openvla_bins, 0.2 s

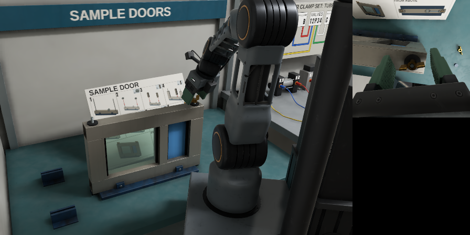R 61 -73 1088, -32 67 67, 73 -28 63, 62. Base. Camera 1453, 3 -90 -44

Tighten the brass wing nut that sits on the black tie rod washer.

128 129 127 111 134 115 168 128 128 128
